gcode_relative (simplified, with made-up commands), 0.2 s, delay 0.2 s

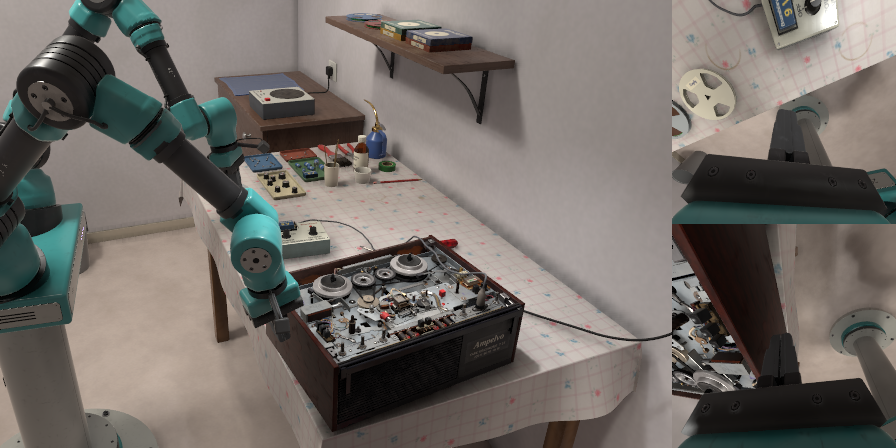R 557 -558 140, 20 4 -98, -96 -20 -21, 0. L 555 32 172, 16 -7 -98, -48 -88 -1, 0. Camera 390 -1438 825, 26 85 -46, 96 -28 2

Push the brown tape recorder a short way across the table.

T1 G91 G1 X3.6 Y-18.9 Z0.1 A0.0 B0.0 C0.0 S5.0
T2 G91 G1 X-6.1 Y-46.0 Z-2.5 A-0.3 B-1.7 C-6.6 S0.5
